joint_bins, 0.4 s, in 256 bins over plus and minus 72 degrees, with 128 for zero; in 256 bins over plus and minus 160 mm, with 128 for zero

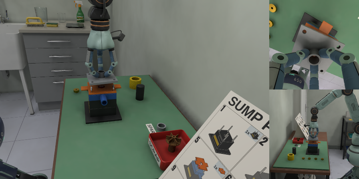R joints -5 8 114 -1 49 97, 399 39 176, 1 1 -100, -3 -100 -1, 22, tips 0 -19 146, 17 9 146, -16 9 146. Torso joints 235. Base. Camera 331 -611 435, 26 86 -45, 96 -26 6

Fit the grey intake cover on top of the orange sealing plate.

128 129 129 129 126 132 13 128 128 128 128 128 128 128 128 128 128 128 128 128
